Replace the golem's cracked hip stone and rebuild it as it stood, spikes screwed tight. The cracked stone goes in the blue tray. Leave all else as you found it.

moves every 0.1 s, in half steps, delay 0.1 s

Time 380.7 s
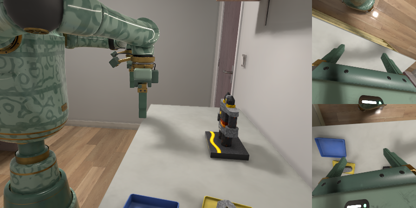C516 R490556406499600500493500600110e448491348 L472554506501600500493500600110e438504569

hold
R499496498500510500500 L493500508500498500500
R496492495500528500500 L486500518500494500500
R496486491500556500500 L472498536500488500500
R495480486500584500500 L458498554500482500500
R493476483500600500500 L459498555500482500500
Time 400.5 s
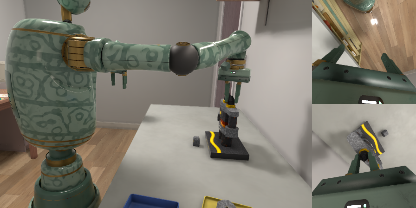C516 R573560454500600500412500548025e518516409 L444568568501600501433500574110e382510606

R497500500500454500500
R497500500500444500500
R497500500500446500500
R497500500500464500500
hold
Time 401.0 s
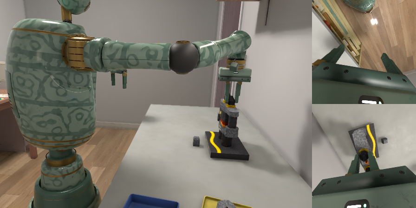C516 R573560454500600500400500510025e518515409 L444568568501600501433500574110e382510606

hold
hold
R497500500500464500500
R497500500500428500500
R497500500500404500500
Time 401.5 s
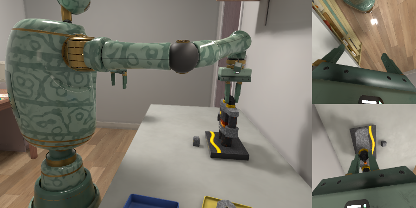C516 R573560454500600500401500485025e518514408 L444568568501600501433500574110e382510606

R497500500500392500500
R497498500500386500500
R497498500500386500500
R497498500499386498500
R497498500499386498500
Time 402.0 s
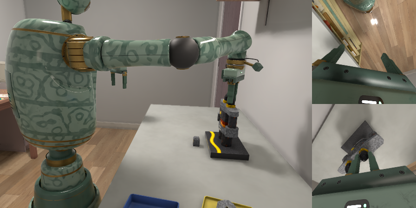C516 R573560454500600501459500409025e518511408 L444568568501600501433500574110e382510606

R497498500499386498500
R497500500499386498500
R497500500499386498500
R497498500499386498500
R497498500499386498500
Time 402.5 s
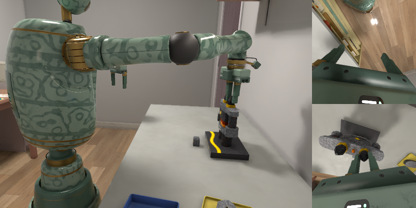C516 R573559454499600500557501418025e518508408 L444568568501600501433500574110e382510606

R497498500499386498500
R497500500499386498500
R497500500499386498500
R497500500499386498500
R497500500499386498500
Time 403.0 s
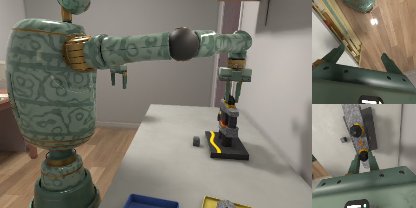C516 R573559454499600500600501506025e518505409 L444568568501600501433500574110e382510606

R497500500500386497500
R497498500500384497500
R497498500500386497500
R497498500500388497500
R497500500500396497500
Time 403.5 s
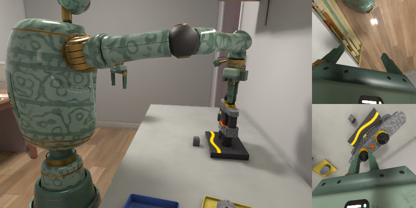C516 R573559454499600500546501589025e517503409 L444568568501600500433500574110e382510606

R497500500502412499500
R497500500502446499500
hold
hold
hold
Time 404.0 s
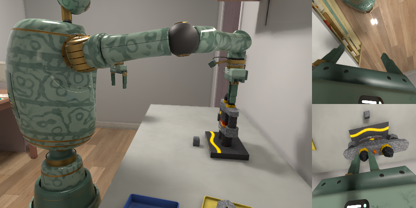C516 R573559454500600499506501600025e517503409 L444568568501600500433500574110e382510606

R497500500502500499513
hold
hold
R500498500
R500498500500518500500
R500498500500552500500
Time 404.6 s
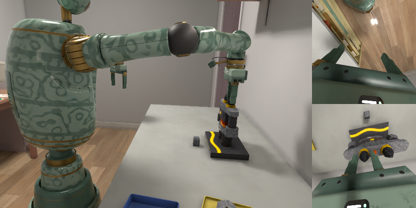C516 R573559454500600500507500600038e517503408 L444568568501600501433500574110e382510606

R500498500500582500500
R500500500502600499500
R499500498502608499500
R499500498500612500500
R499498498501612502500
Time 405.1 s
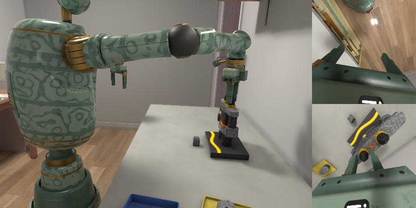C516 R573559454501600500571500571038e517504408 L444568568501600501433500574110e382510606

R500498500500612500500
R497500500500612500500
R497500500500612500500
R500498500502612499500
R500498500502612499500
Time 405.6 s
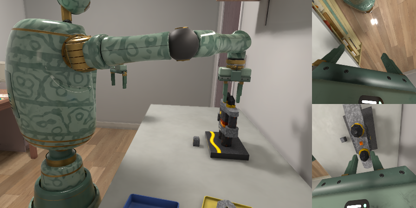C516 R573559454500600500595500467038e518507408 L444568568501600501433500574110e382510606

R499500498500612500500
R499500498500612500500
R500500500500612500500
R500498500500612500500
R498498501500612500500
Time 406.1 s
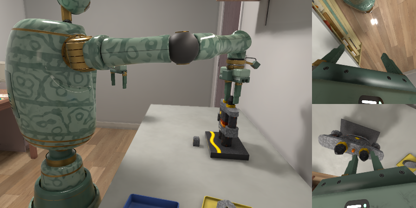C516 R573559454500600500522500402038e518509408 L444568568501600501433500574110e382510606

R497500500500612500500
R499498498500610500500
R499498498500610500500
R500498500502612499500
R500500500502612499500
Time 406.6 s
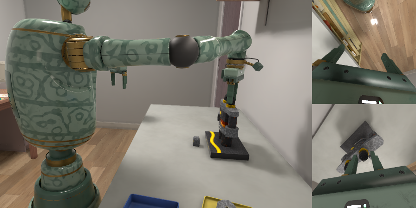C516 R573559454500600500429500430038e518512408 L444568568501600501433500574110e382510606

R500500500500612500500
R498500501501612502500
R498500501501612502500
R499498498500612500500
R499498498500608500500
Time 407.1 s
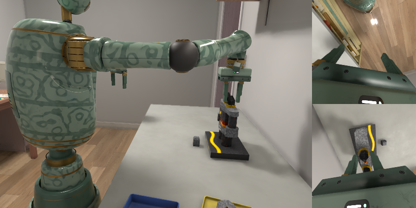C516 R573559455500600500403500524038e518515409 L444568568501600501433500574110e382510606

R499500498500596500500
R500500500500570500500
R500498500500534500500
hold
hold
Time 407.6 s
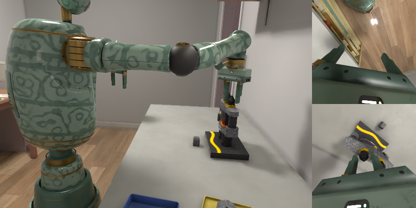C516 R573559454500600500434500575038e518516409 L444568568501600501433500574110e382510606

R497500500500498500482
hold
hold
hold
R497500500500494500492
R497500500500466500500
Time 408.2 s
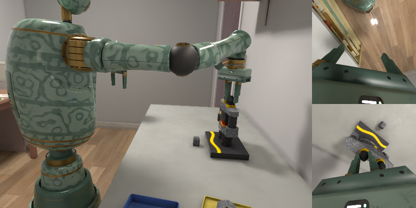C516 R573559454500600500434500575025e518516409 L444568568501600501433500574110e382510606

R497500500500432500500
R497500500500408500500
R497500500500394500500
R497498500500388500500
R497498500500386500500
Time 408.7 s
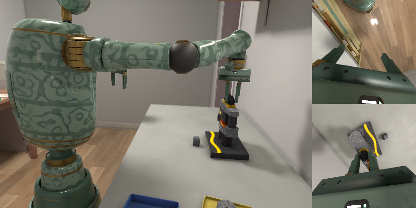C516 R573559454500600500401500513025e518514408 L444568568501600501433500574110e382510606

R497498500498386501500
R497498500497388500500
R497498500499388498500
R497498500499388498500
R497498500499388498500
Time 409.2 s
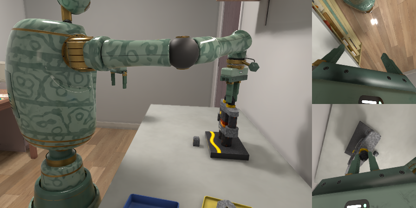C516 R573559454499600501437500423025e518510408 L444568568501600501433500574110e382510606

R497498500499388498500
R497498500499388498500
R497498500499386498500
R497498500499388498500
R497496500499388498500
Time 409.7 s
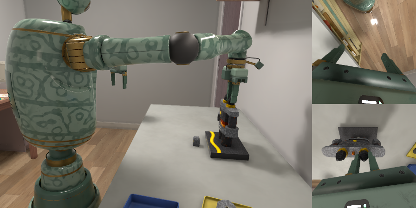C516 R573559454499600500523501403025e518508408 L444568568501600501433500574110e382510606

R497496500499388498500
R497496500499388498500
R497496500499388498500
R497496500500388497500
R497496500500386497500
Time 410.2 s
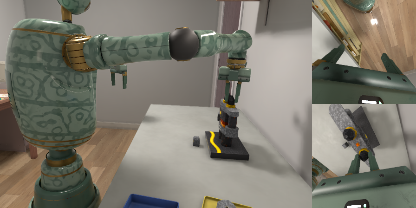C516 R573559454499600500598501478025e517505409 L444568568501600501433500574110e382510606

R497496500500386497500
R497496500500388497500
R497496500500388497500
R497496500500388497500
R497496500502390499500
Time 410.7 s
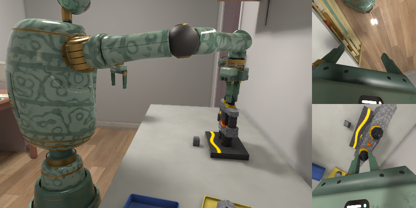C516 R573559454499600499570501572025e517503409 L444568568501600500433500574110e382510606

R497494500502398499500
R497494500502414499500
R497494500502448499500
R497494500502480499500
hold
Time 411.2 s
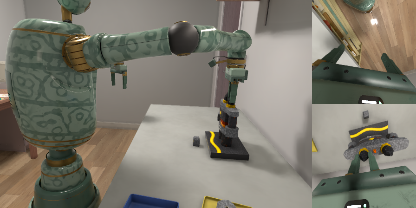C516 R573559454500600499506501600025e517502409 L444568568501600500433500574110e382510606

hold
R497494500502500499513
hold
hold
R500500500
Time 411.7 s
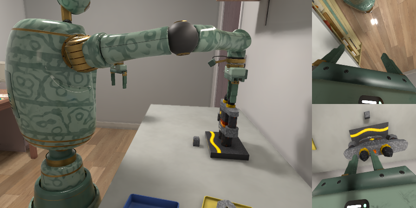C516 R573558454500600500506500600038e517502409 L444568568501600501433500574110e382510606

R500500500500520500500
R500500500500552500500
R500498500500582500500
R500500500500600500500
R500500500502608499500
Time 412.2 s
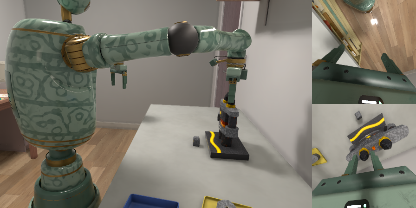C516 R573559454500600500555500583038e517503409 L444568568501600501433500574110e382510606

R499500498502612499500
R497498500500612500500
R497498500500612500500
R500500500502612499500
R499500498502612499500
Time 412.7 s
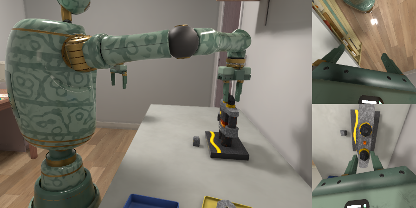C516 R573559455500600499600500507038e517504409 L444568568501600501433500574110e382510606

R499500498500612500500
R500498500500612500500
R500500500500612500500
R499500498502612499500
R499498498502612499500
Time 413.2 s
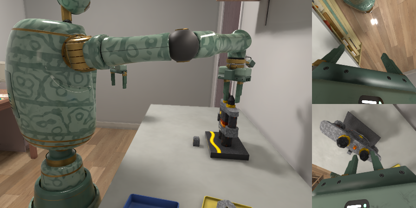C516 R573559454500600500550500413038e518507408 L444568568501600500433500574110e382510606

R497500500501612502500
R498500501500612500500
R500500500500612500500
R500500500500612500500
R499498498500612500500
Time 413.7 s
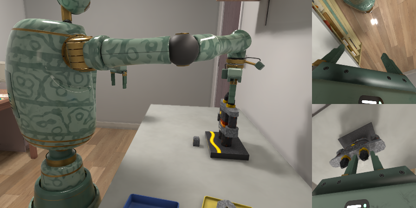C516 R573559454500600500462500407038e518509408 L444568568501600500433500574110e382510606

R497498500500612500500
R500500500502612499500
R500500500502612499500
R499500498501612502500
R499500498501612502500
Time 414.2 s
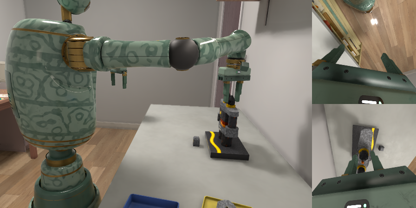C516 R573559454500600500401500484038e518512408 L444568568501600501433500574110e382510606

R498500501500612500500
R498500501500604500500
R500498500500594500500
R499498498500570500500
R499500498500534500500
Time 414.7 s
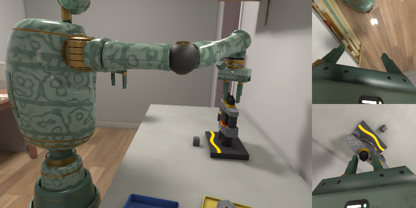C516 R573559455500600500431500572038e518516409 L444568568501600501433500574110e382510606

hold
hold
hold
R498498501500500500482
hold
hold
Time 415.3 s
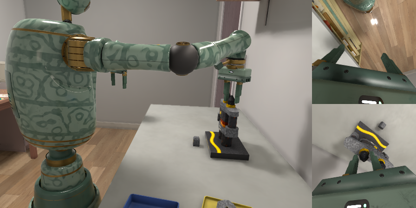C516 R573559454500600500434500575026e518516409 L444568568501600501433500574110e382510606

hold
R498498501500482500492
R498498501500450500500
R498498501500418500500
R498498501500400500500
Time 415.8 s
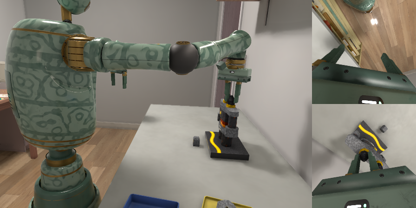C516 R573559454500600500413500550025e518515409 L444568568501600501433500574110e382510606

R497496500500392500500
R497496500500388500500
R498496501500388500500
R498496501500388500500
R498496501500388500500
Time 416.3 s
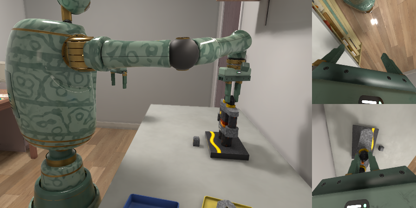C516 R573559454500600500407500464025e518512408 L444568568501600501433500574110e382510606

R497496500499390498500
R497496500499390498500
R497496500499388498500
R497494500499388498500
R497494500499388498500
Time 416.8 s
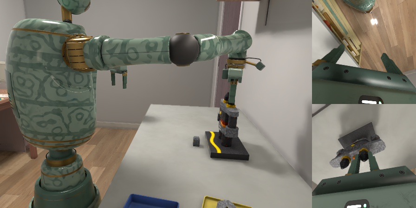C516 R573559454499600500481500402025e518509408 L444568568501600501433500574110e382510606

R497494500499388498500
R497494500499390498500
R497494500499390498500
R497494500499390498500
R497494500499394498500
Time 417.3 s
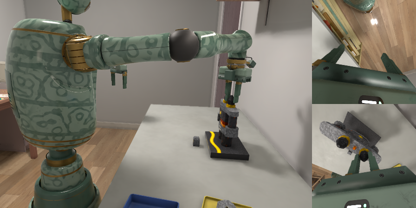C516 R573559454499600500579501439025e518506409 L444568568501600501433500574110e382510606

R497494500499404498500
R497494500499430498500
R497494500500466497500
hold
hold
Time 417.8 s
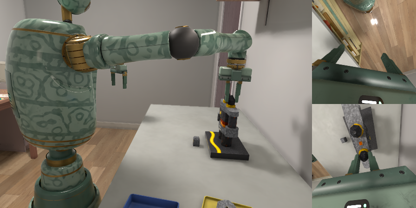C516 R573559454499600500599501486025e517505409 L444568568501600501433500574110e382510606

R497494500500470497500
R497494500500438497500
R497494500500416497500
R499494498500406497500
R499494498500400497500
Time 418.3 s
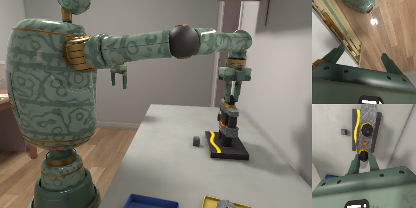C516 R573559454499600500592501540025e517504409 L444568568501600501433500574110e382510606

R499494498500398497500
R499494498500398497500
R497494500500400497500
R497494500500410497500
R498494501502424499500
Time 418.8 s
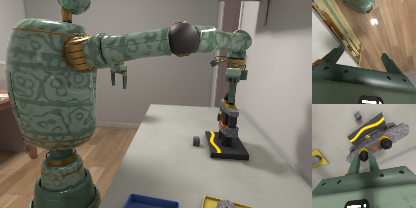C516 R573559454499600499526501596025e517502409 L444568568501600501433500574110e382510606

R499494498502454499500
hold
hold
hold
R498494501502500499513
hold
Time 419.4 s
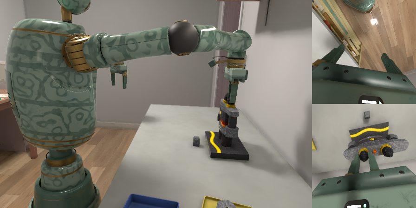C516 R573559454500600499506501600025e517502409 L444568568501600500433500574110e382510606

hold
R499498498
R499500498500520500500
R499500498500552500500
R499500498500582500500
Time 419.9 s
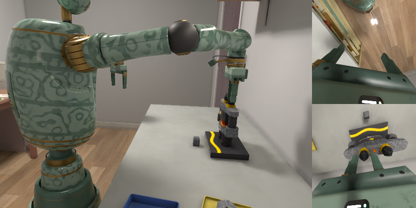C516 R573558454500600500516500599038e517502409 L444568568501600501433500574110e382510606

R500500500502600499500
R500500500502608499500
R499500498500612500500
R499498498500612500500
R500500500500612500500
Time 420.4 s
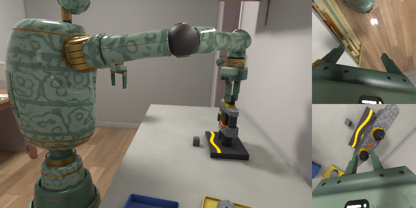C516 R573558454500600500589500546038e517504409 L444568568501600501433500574110e382510606

R500500500500612500500
R497500500502612499500
R497498500502612499500
R499498498500612500500
R500498500500612500500
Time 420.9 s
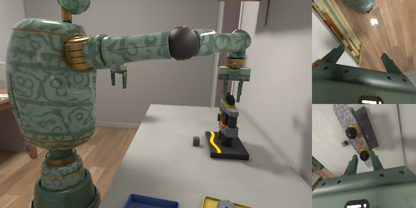C516 R573559454500600500586500449038e517506408 L444568568501600501433500574110e382510606

R500500500500612500500
R499500498500612500500
R499500498502610499500
R500500500502612499500
R500500500500612500500
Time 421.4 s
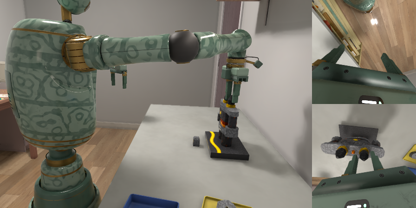C516 R573559454500600500502500400038e518508408 L444568568501600501433500574110e382510606

R498500501500612500500
R497500500500612500500
R499498498500612500500
R499498498501612502500
R500500500503612500500
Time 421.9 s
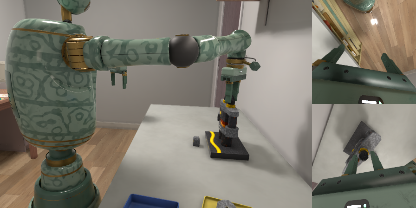C516 R573559454500600500422500438038e518511408 L444568568501600501433500574110e382510606

R500500500500612500500
R500500500500612500500
R498500501500612500500
R499498498500606500500
R499498498500596500500
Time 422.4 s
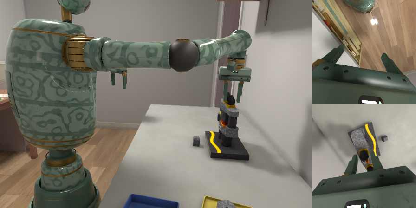C516 R573559455500600500410500543038e518514409 L444568568501600501433500574110e382510606

R499500498500570500500e500516503
R498500501500534500500
hold
hold
hold
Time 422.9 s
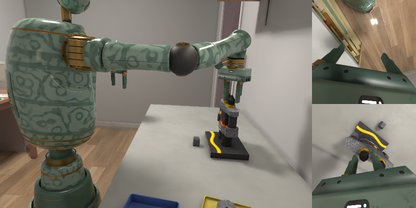C516 R573559455500600500434500576038e518516409 L444568568501600501433500574110e382510606

R499498498500498500482
hold
hold
hold
R497498500500482500492
R497498500500450500500
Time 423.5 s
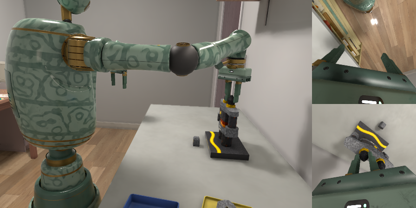C516 R573559454500600500433500574025e518516409 L444568568501600501433500574110e382510606

R497498500500418500500
R497498500500400500500
R497496500500390500504
R497496500500388500500
R497496500500388500500
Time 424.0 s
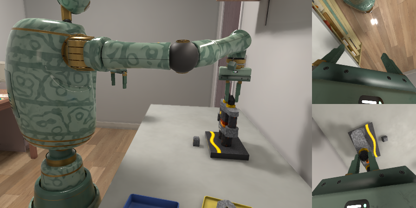C516 R573559454500600500400500503025e518513408 L444568568501600501433500574110e382510606

R497494500500388500500
R499494498498394501500
R499494498497404500500
R499494498499430498500
R497494500499466498500
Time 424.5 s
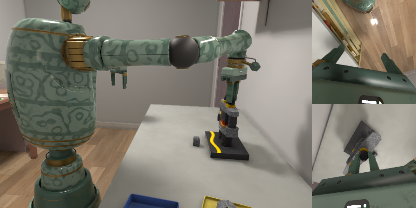C516 R573559454500600501433500426025e518511408 L444568568501600501433500574110e382510606

hold
hold
hold
R499494498500466500500
R499494498499430498500
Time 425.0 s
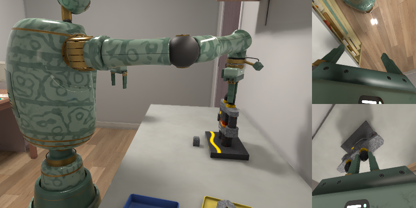C516 R573559454500600501452500412025e518510408 L444568568501600501433500574110e382510606

R499494498499406498500
R497494500499396498500
R497494500499390498500
R497494500499388498500
R497494500499388498500
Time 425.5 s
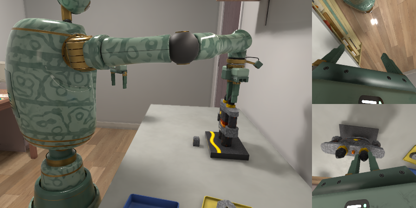C516 R573559454499600500542501409025e518508408 L444568568501600501433500574110e382510606

R497494500499390498500
R497494500499400498500
R498494501499414498500
R498494501499448498500
R497494500499480498500
